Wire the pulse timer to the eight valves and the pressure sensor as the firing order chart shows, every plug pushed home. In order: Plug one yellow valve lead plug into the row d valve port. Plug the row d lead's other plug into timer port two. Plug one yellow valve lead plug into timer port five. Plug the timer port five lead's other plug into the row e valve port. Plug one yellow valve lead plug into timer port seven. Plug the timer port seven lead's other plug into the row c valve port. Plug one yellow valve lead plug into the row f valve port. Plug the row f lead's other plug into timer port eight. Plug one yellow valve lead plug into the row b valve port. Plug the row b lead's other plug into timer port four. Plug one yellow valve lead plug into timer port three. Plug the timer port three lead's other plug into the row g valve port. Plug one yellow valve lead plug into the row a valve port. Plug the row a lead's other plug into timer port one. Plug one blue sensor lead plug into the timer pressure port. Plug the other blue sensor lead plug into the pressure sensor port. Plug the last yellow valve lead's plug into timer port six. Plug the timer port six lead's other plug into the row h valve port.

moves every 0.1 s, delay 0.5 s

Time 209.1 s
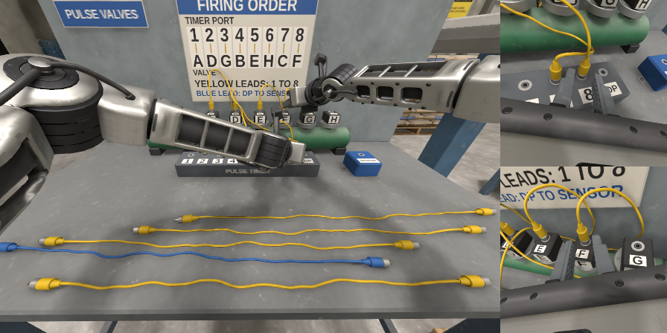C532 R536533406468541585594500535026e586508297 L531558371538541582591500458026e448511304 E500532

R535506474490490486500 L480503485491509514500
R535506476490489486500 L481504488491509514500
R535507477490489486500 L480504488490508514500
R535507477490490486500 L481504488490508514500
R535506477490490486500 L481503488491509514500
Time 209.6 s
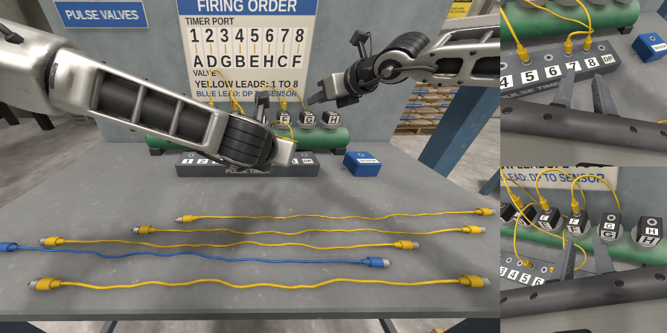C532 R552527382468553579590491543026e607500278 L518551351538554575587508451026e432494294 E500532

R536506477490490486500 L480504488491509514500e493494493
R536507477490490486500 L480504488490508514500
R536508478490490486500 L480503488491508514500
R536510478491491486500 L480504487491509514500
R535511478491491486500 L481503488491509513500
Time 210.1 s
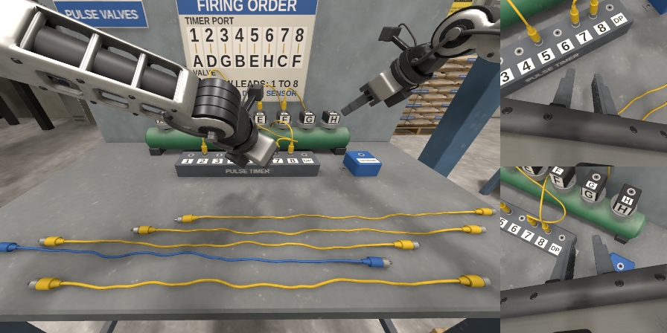C532 R569530371470571564578480559026e614503272 L509552345534572561576518437026e428487288 E500532

R535512478490491486500e503499493 L481502488491508513500
R535513479490490486500e502498494 L481502488491508513500
R535515479491490486500 L481502488491508513500
R535516478491491486500 L480502489491508513500
R535517478490491486500 L480502489492508513500
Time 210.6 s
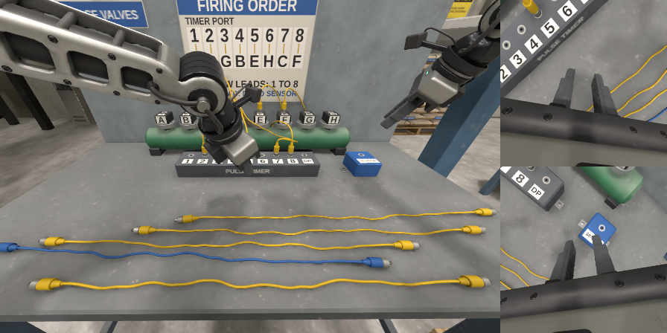C532 R590535357482588544557473577026e618505266 L497554338520589541557523421026e423487286 E500532

R535516479490490486500 L481502489492508513500
R535516479491490486500 L481501489492507513500
R535516479491491486500 L481501490492507513500
R535516479491491485500 L480501490492508513500
R535515480490491486500 L480501489491508513500
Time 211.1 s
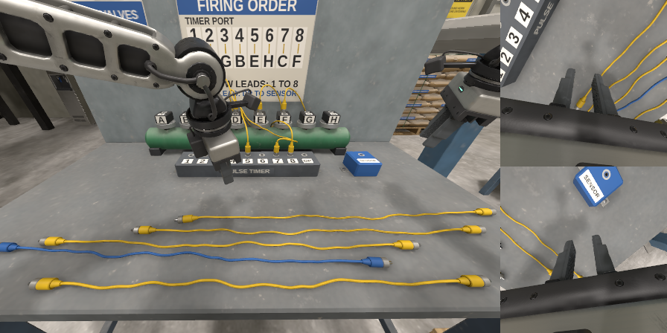C532 R608542346500597526535476590026e621506263 L487555332503597524539521410026e422487286 E500532

R534516480490490486500 L481502489491508513500e506497500
R531519482491491486500e508516491 L482506491491508513500
R526525485492491487500e508519493 L485513492491508514500
R518527490493493490500 L489520494492508513500
R510526495495495493500 L493523497493506511500
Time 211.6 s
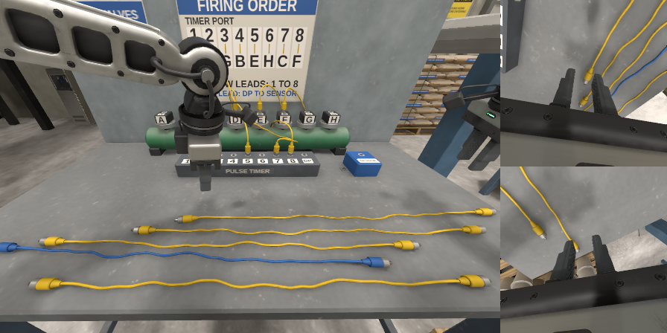C532 R625550336520597513515484598026e624510259 L477556326484598512523515404026e424487287 E500532

R504519498497497495500 L496517499495504507500
L499508499498502503500
hold
hold
hold
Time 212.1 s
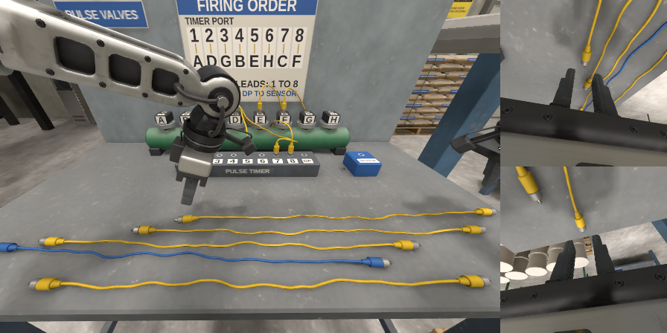C532 R639562328539592503498498600026e627517255 L470562322462593500506503400026e429488289 E500532

hold
R503508500 L497508501500497500500
R506516500e502510500 L494517501500494500500
R508523500499501500500e502513501 L492524501500493500500
R507524500 L493525500500494500500
R505521500 L496521500500496500500
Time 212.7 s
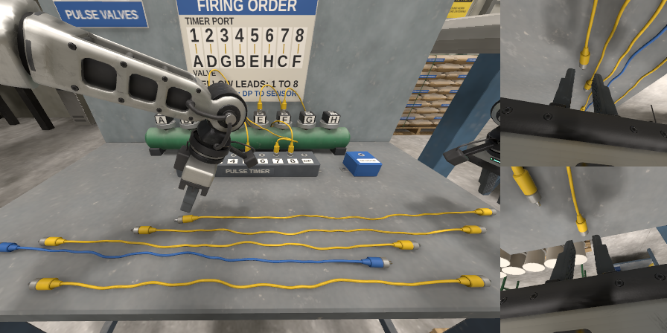C532 R639566328542591502496500600026e627518255 L469565322458591499504500400026e432490292 E500532

R502515500 L499515500500498500500
R500508500 L500508500
hold
hold
R500500500500500500474 L500500500500500500474
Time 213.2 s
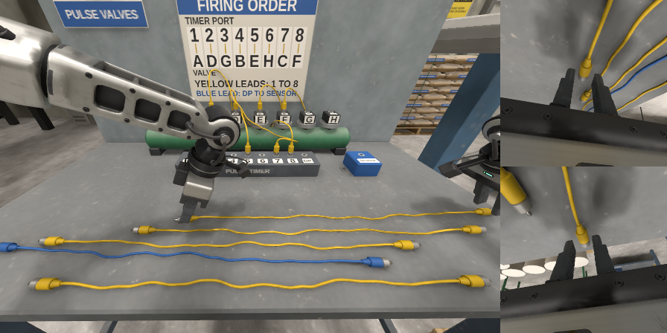C532 R643576328542591501497500600026e628523256 L466576322458591494514500401026e431496295 E500532

hold
hold
hold
hold
hold
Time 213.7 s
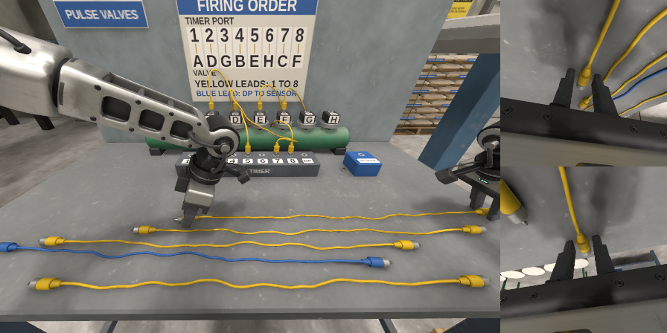C532 R643578328542591501497500600025e628523256 L466578322458591494514500401022e431497296 E500532

R498487501500500501500 L499486501
R494473503501501502500 L496472503501499499500
R482464509504503505500 L488464509504496496500e482483484
R469464515505506508500 L481464516507494493500e474484480
R460467520506508511500 L476467522509492490500
R456470522508508513500 L473471524511491489500
R454472522508508513500 L472472525511491489500
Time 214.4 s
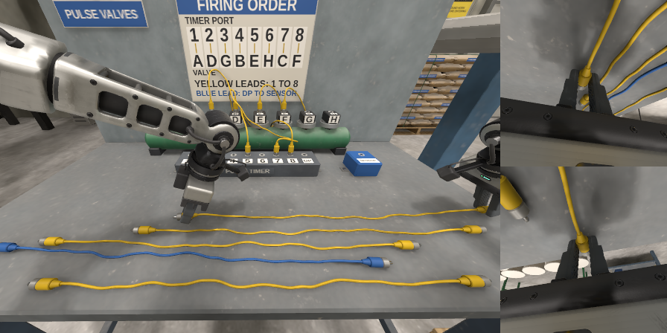C532 R642573328541591501498500600016e628522256 L465573323459591495515501401016e430494294 E500532

R454472522508508513500 L472472525511491490500
R454473523508508513500 L472472526511491490500
R454472523508508513500e486485515 L472472525511491489500
R454472523508508513500e485484515 L472472525511491489500
R454471523508509513500 L472472525511491489500
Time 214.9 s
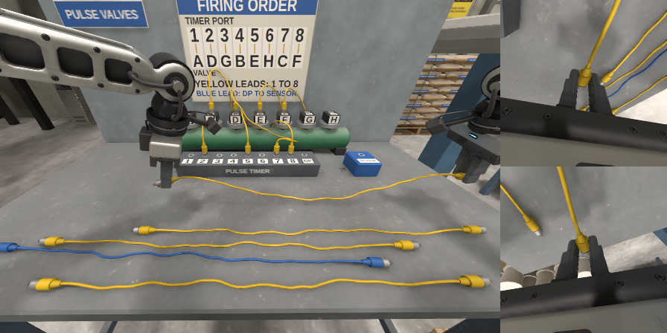C532 R624557337525597508510489599016e624516262 L454557332474596504528512405016e417490285 E500532

R455472523508509513500 L472471526511491490500
R455472523508508513500 L472471526511491490500
R455471524508508513500 L472472525511491489500
R455471525509508513500 L471472525511491489500
R454473526509508513500 L471473527511491489500e497502497
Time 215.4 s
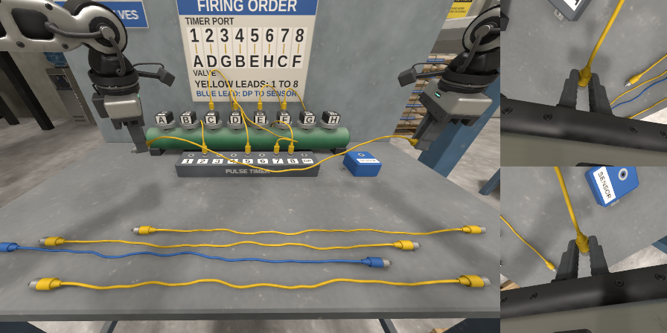C532 R599542349504598520529480594016e617509271 L439542346491597521547522415016e403492276 E500532

R455475527508508513500 L472475527511491489500
R456478530508509513500 L472478528511491489500
R456480533509509513500e475493516 L471482529511491489500
R456484536509508513500e473495516 L471484529511491489500
R457487537509508514500 L472486529511490490500
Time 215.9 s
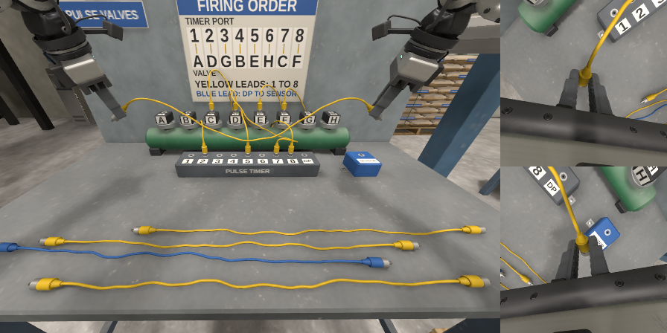C532 R572525364483592537550476583016e605502281 L422525361507591541567526431016e397494272 E500532

R457489537509509514500 L476487530512490489500
R455491536509509513500 L481489531512491489500
R452497529509509513500 L494490532511491489500
R449503521509508513500 L510492532511491489500
R451510510508507512500 L530494530510491490500
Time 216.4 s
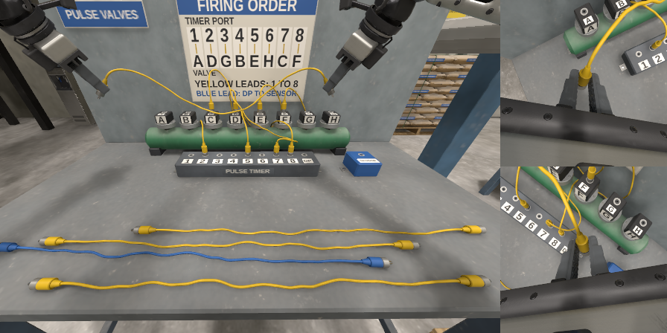C532 R550516379470581551566479572016e594499289 L408516375515580558581523446016e397497275 E500532

R452516501507507510500 L542496527509492491500
R455519495506506509500 L549498524508494493500
R457520492505505509500 L551499522508494493500
R459522491505505509500e487493500 L551501522507494493500e521492511
R460525490505505508500e483492500 L550504523507495493500e525493513
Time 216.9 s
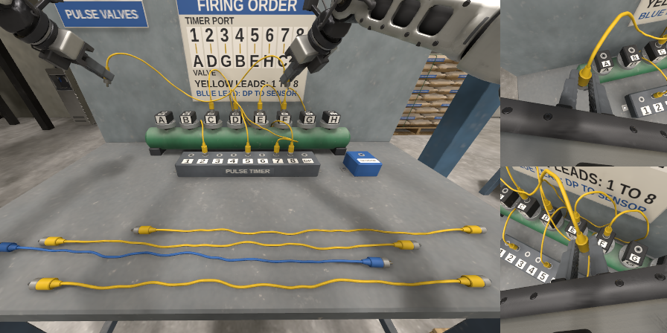C532 R525514394462563567581487558016e579501296 L405511391519563576593514465016e401501282 E500532

R465532487504505507500e484498503 L543512522506495494500
R471540485503504506500 L534522520505496495500
R481547484502503504500 L522530517503498497500e512513513
R490548483 L512535514502499498500e506517512
R496543485501500501500 L504533510e503514509
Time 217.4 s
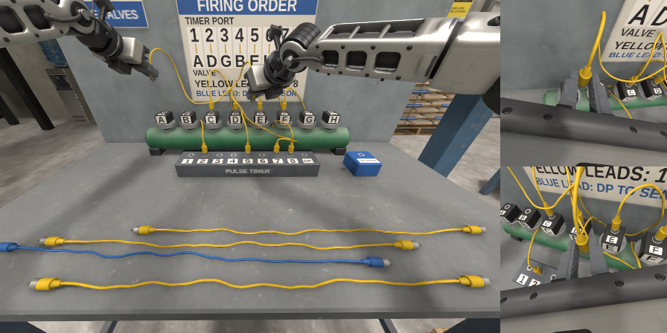C532 R499526391461548578588496547016e573500298 L434511406516548586598504479016e412498288 E500532

R500533489 L501526507e502511506
R501518494500500501500 L500514503e501506504
L500505501e500503501
hold
hold
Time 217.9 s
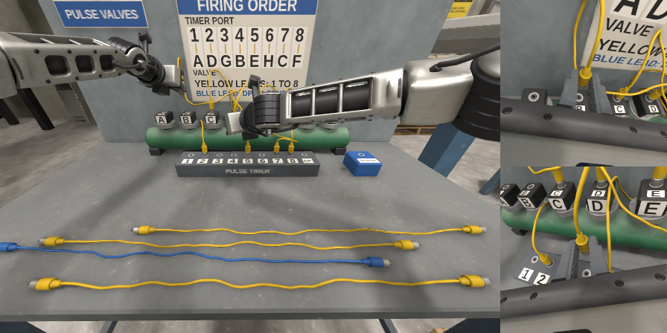C532 R490548383461543581590500543016e571506301 L445525414515542589599500483016e418503294 E500532

hold
hold
hold
R497506499 L502506500
R494512497 L504511500e498505501
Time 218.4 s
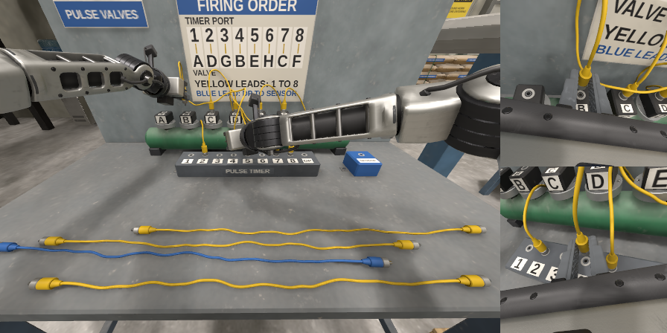C532 R490554380461543582590501543016e573511302 L445530415515542589599500483016e419506296 E500532

R495515498501501499500 L504514500e497507502
R497513499 L502512499e498504501
R499511500500500500500 L500510499e498503500
R501511500 L500510500e498505501
R500513500 L499514500e497507502
R500516500 L499517500e497508502
R500519500 L499520500e498507502
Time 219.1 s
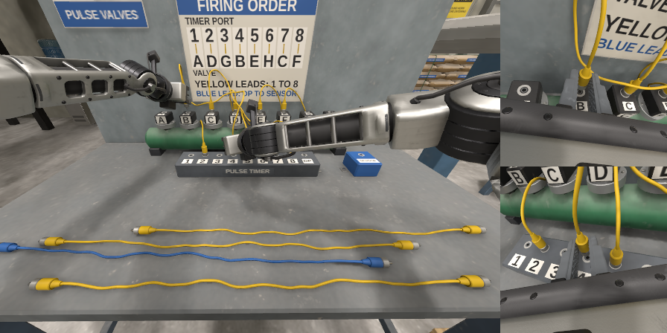C532 R489558380461542582590500543016e571514304 L446534415515542589599500483016e418508296 E500532

R500521500 L499522501e500506502
R500521501 L500522501e501505502
R500516500 L499518501e501504502
R500508500 L500508501e501501500
R500500500 L500500501e501499500
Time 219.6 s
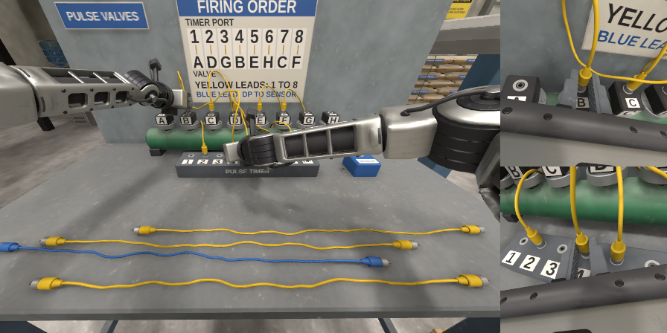C532 R488562380461540583590499543016e571518305 L446537415516539591599500483016e417510297 E500532

R500498500 L499499500e501498500
L499498500e501499500
hold
hold
R500498500500500500510 L500498500500499500510
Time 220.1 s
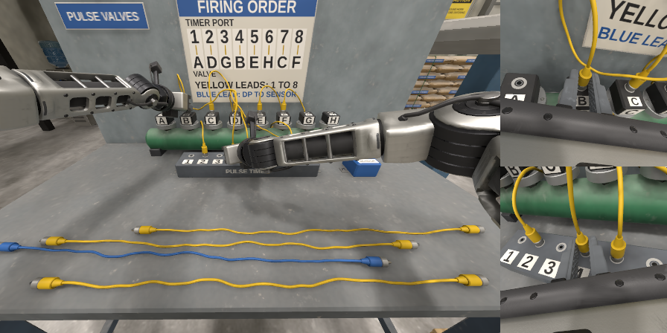C532 R488563380461540583591500543016e572519305 L446538415516540590599499483016e416510297 E500532

hold
hold
hold
R501500498 L500500498
R506495488 L498495487e487492491
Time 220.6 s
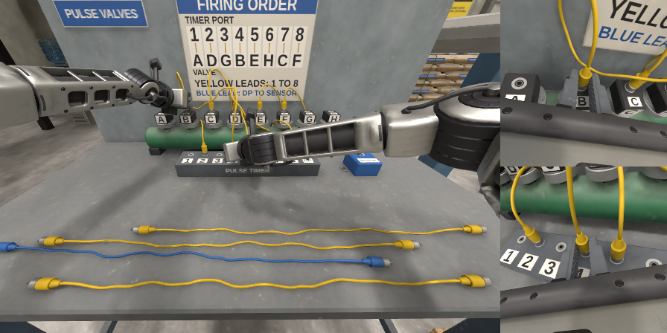C532 R488562380461543582590500543016e571517304 L447537415516542589599499483016e417510297 E500532

R511488476 L495488474e474488481
R516481464 L493481461e466484472
R520478457 L492478453
R526478456499499498500e533477479 L493479450499501502500
R531482458497497495500e534475474 L495483452497503503500
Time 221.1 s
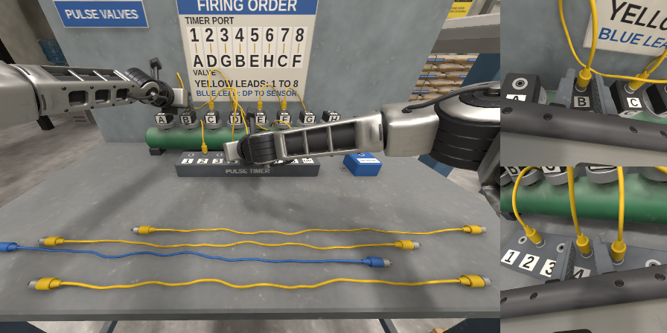C532 R488562379461543582590500543026e571516304 L447537414515542589599499484026e417509296 E500532

R537490466494495491500e536475469 L498492460494505506500
R542498474491492488500e535477466 L501500468492507508500e485502484
R544503481490491486500e531479464 L503505474491509510500
R544504484490491485500e527484466 L504507477491509510500
R544504485490491485500e528497471 L505506478491509510500
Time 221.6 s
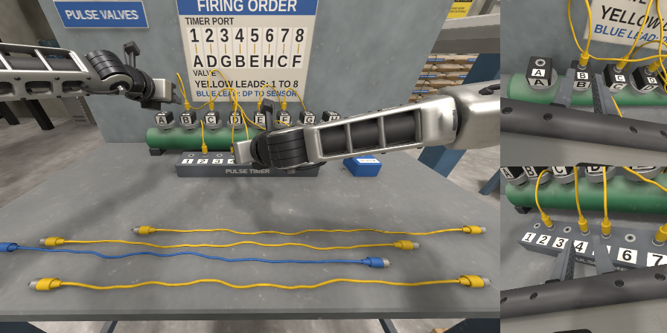C532 R498553361461543582590499543026e586508297 L443528394515542590599501484026e401501282 E500532

R545504485490491485500e527504474 L504506478491508510500
R545505485490490485500 L503506479491508510500
R544503484490490485500 L503506479491508509500
R544503484490490485500 L503507478491509510500
R545504485490491485500 L503507477491509510500
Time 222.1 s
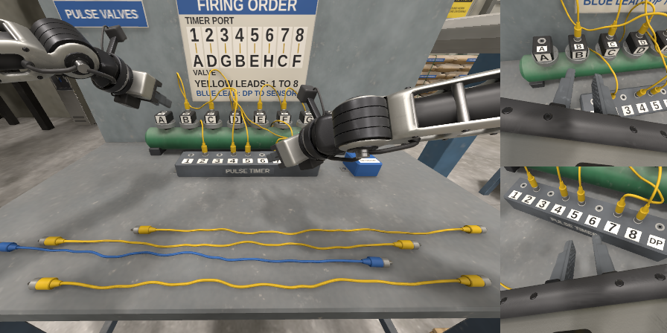C532 R522551347463564568581486557026e606497277 L444527376519557580594513469026e393500272 E500532

R546504485490491485500e515515486 L503508476491509511500
R545503485490491485500 L503510475490510512500
R543503486491491485500 L504512474489510512500
R541502487492492486500 L503513474489510512500
R539502487492493487500 L502514475489510513500
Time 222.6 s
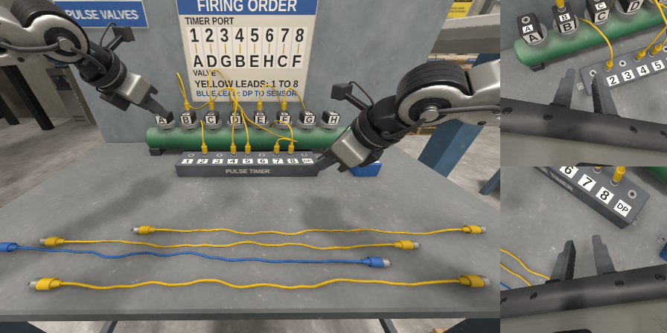C532 R546553338473583549564478573026e617502265 L446530364518572567584523452026e392499270 E500532

R537502488492493488500 L502514475489511513500e506492501
R536502489492493488500 L502514475489511513500
R536501489493493488500e505508495 L502514474489510512500
R535501489493493489500 L502514474489510512500
R535501489493494489500 L502514475489511513500
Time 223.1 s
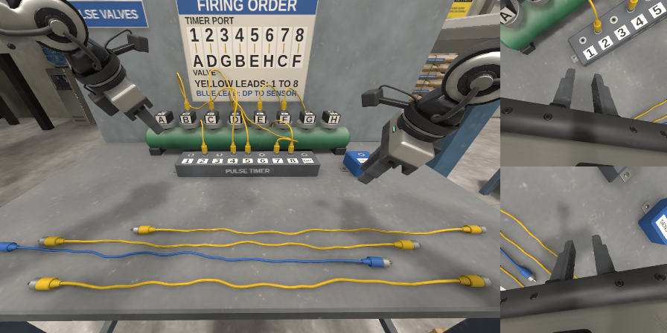C532 R566554331487593533547476585026e622507260 L447535352512585551570529435026e393497270 E500532

R535501489493494488500 L501514475489511513500
R535501489492493488500 L501514475489510513500
R535500488492493489500 L501513475489510512500
R535500489493493489500 L502513475489510512500
R535500489493493489500 L501512475489510512500e514492506
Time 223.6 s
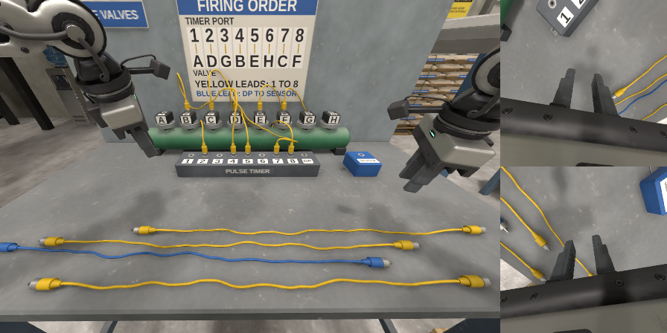C532 R585555325504598520530480593026e625511256 L448543338499595532548528417026e396494271 E500532

R534501489493493488500 L501513476489510513500
R530508491493494489500 L501518479489511513500
R524516493494494490500e502505496 L500524483489510512500
R515522496495495491500 L499527490491509510500
R507523497496496493500 L498525495493507508500
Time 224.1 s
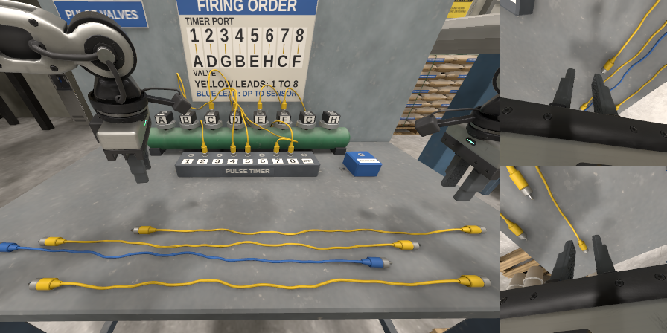C532 R604555319522597508514488598026e627514253 L449550325481597514525519405026e401491274 E500532

R503515499 L499516498496504504500
R501506500
L500500499500500500500
hold
R500501500 L500501500
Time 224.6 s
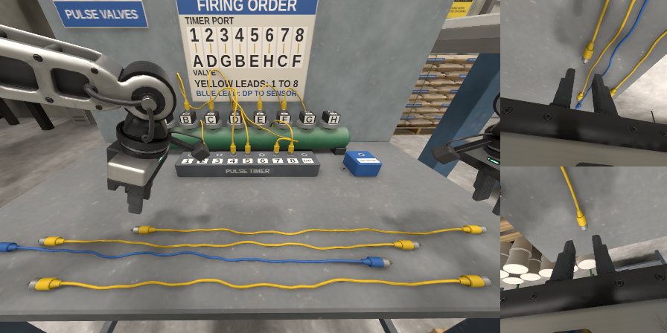C532 R618561315540592501502498600026e629517250 L449561315461592501504503400026e409490281 E500532

R503508501e502509500 L496508501
R506516501 L493516501
R508523502 L491522500
R508525502 L492524499
R505522501 L495521500e493516506
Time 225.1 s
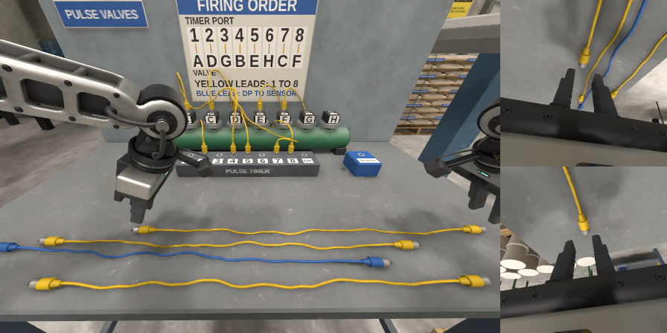C532 R619565314542591500500500600026e629518250 L449565314457590499501499400026e411491283 E500532

R502516500 L498515501501500500500e494516506
R500509500 L499509500
hold
hold
R500500500500500500474 L500500500500500500474
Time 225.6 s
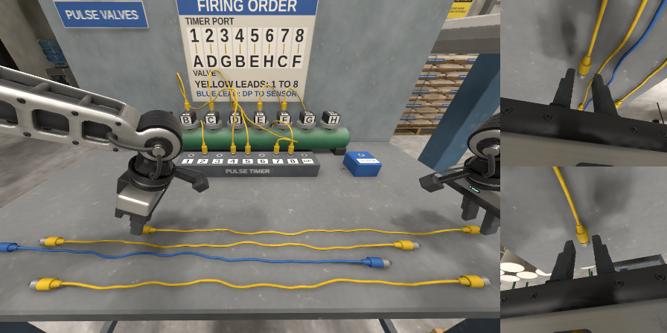C532 R622576315542591500500500600026e630523250 L445576314458591499501499400026e409497286 E500532

hold
hold
hold
hold
hold
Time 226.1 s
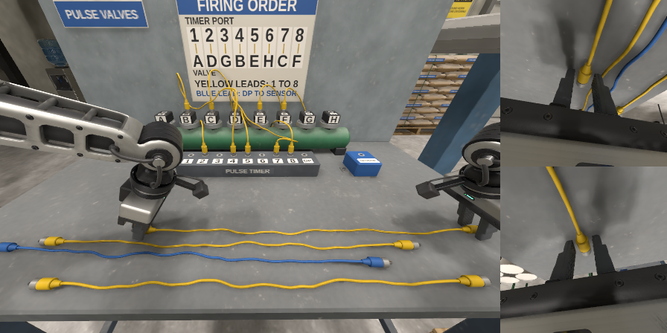C532 R623578315542591500500500600026e630524250 L445578314457591500501500400026e408500287 E500532

hold
hold
L500499501
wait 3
R499485501501500501500 L500487501500500499500
R497471505502501502500 L501474504501499498500
R492462513505505505500 L501465513504496494500
R487462522507508509500 L502463523507493490500
R484464528509510512500 L503465528508492487500
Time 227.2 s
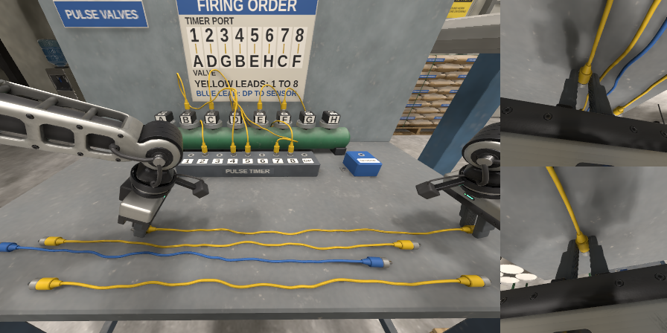C532 R623578315542591500500500600016e630524250 L445577314457591500501500400016e408500286 E500532

R484468530511510513500 L503468529508491487500
R483470530511510513500 L503471529509491487500e494496492
R483471530511511512500 L503471530509491487500e496496493
R483470531511511512500 L503470530509492486500
R484470531511510513500 L503470531509492486500
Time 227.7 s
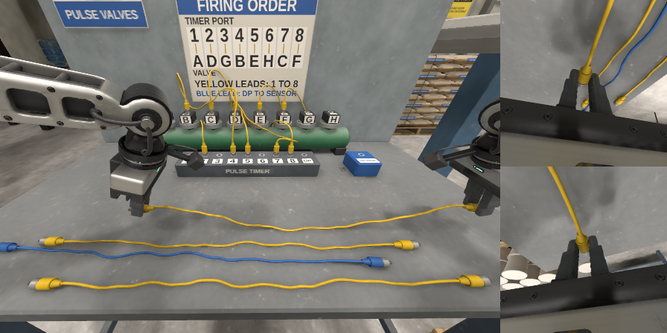C532 R618562322533594504509492599016e628518254 L445562321468595504508507401016e403496280 E500532

R484470530511510513500 L503470530509491486500
R484470530511511513500 L503470530509491487500
R484469531511511512500 L503469531509491487500
R484469532511511512500 L503469531509491487500
R484470532511510513500 L503470531510491486500
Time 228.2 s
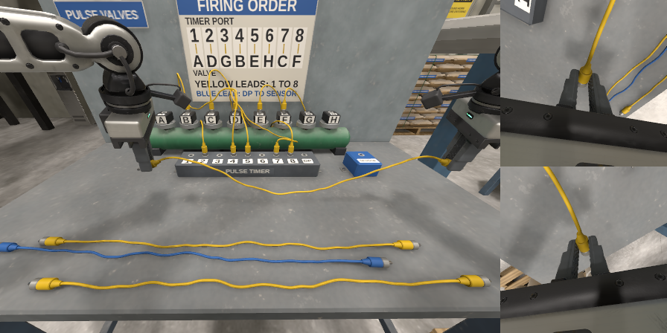C532 R610547336515597517529479593016e624512260 L447548336488598514525517405016e401495278 E500532

R484472533511510513500 L502472533510492486500
R484474536511511512500 L502475536509492487500e509499507
R485477539511511512500 L502478538509491487500e511499509
R486481541511510513500 L502481541509491487500e512503512
R486484543511510513500 L502484543509491486500e513506515
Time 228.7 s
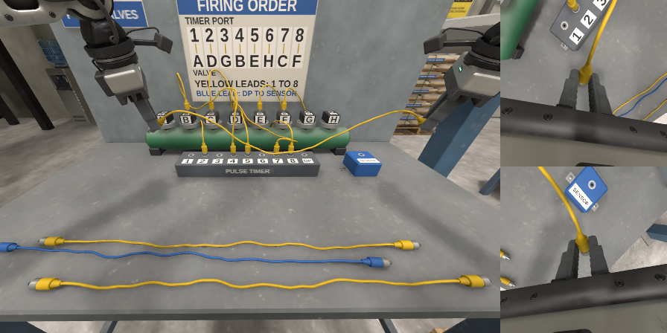C532 R601529355495593537555471579016e616505270 L449530354511594531548523415016e403495279 E500532

R485487544511511512500 L503488543509491486500e514508516
R483488544512511512500 L504491542510491486500e514509515
R478489542512511513500 L510496535510491487500
R473491539511511513500 L516502527509491487500
R466493534511511512500 L523511516509491487500
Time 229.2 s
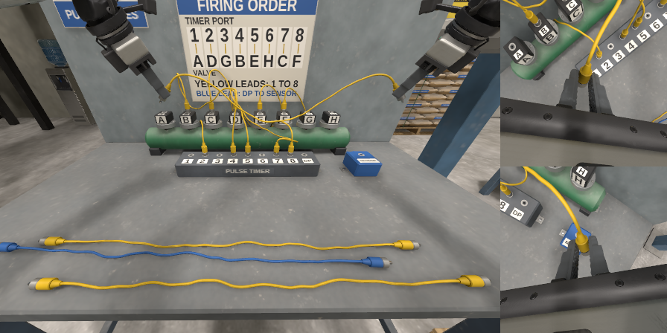C532 R593517375483581556575474561016e607502280 L450517374527583549566522428016e409496285 E500532

R460495529511511512500 L529519506510491486500
R456499525511510512500 L535527496509492487500
R456503522510509511500 L536533489508493488500
R464510517508507508500 L530535486506494490500
R473513513506505506500 L522534486504496492500
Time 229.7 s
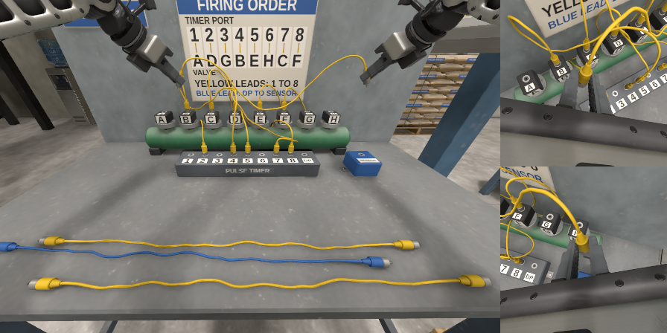C532 R583512395479566573589482541016e597503289 L454515391535567565580515442016e413500290 E500532

R481518512504504505500 L517536486503497494500
R487528513502502504500e492507508 L512544484
R492534512502501502500e496510507 L507548483501499498500
R496532509501501501500 L503541486501499498500
R499525506 L501530489
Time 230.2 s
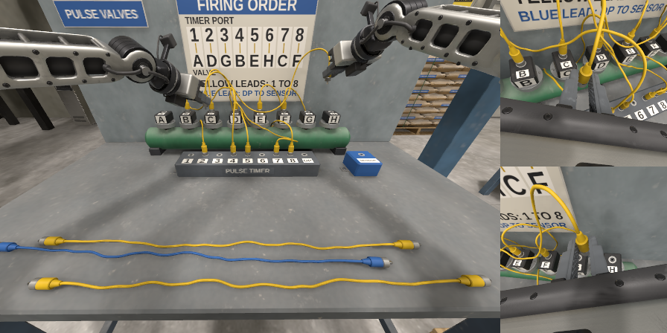C532 R561512408482548586597495523016e590505294 L470529390537548579589504455016e408500287 E500532

R501513503 L499516494
hold
R500500500
hold
hold
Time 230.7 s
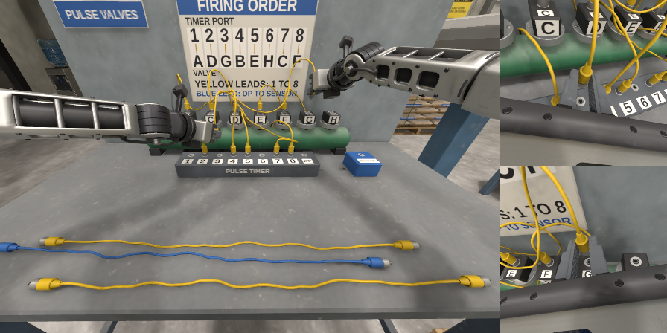C532 R555528415483543589598500518016e587511298 L476553381538543582591500458016e403514289 E500532

hold
R499506500 L503506499
R497513500 L505513499
R498515501 L504515499
R499513501 L502512500e502506503
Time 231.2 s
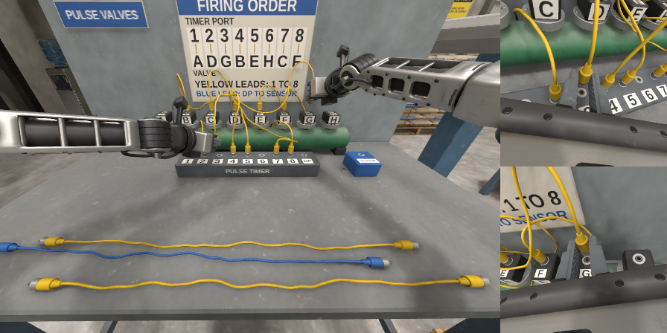C532 R555530415483543589598500518016e587511298 L476556380538543582591500458016e402515289 E500532

R499510500 L501510500
R500510500 L500510500
R500514500 L500514500
R500516500 L500516501
R500519501 L500519501
